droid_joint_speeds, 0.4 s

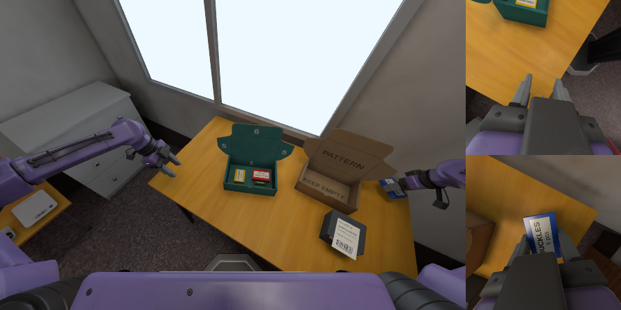R joints 121 79 21 56 -34 -61 -28, 434 -710 830, 24 2 -97, 9 -100 0, 57. L joints 103 68 68 108 -43 -79 -44, 467 235 930, -5 -42 -91, -99 14 -1, 45. Torso joints 747. Base. Head 0 52. Camera 126 0 1456, 62 0 -79, 0 -100 0

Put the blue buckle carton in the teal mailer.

[0.30, 1.10, 0.99, 0.97, -1.28, -0.99, 0.98, 0.42, -0.01, 0.00, 0.00, -0.02, 0.01, 0.00, -0.01, 0.52, -0.001, 0.000, 0.000, 0.000, 0.00, 0.00]
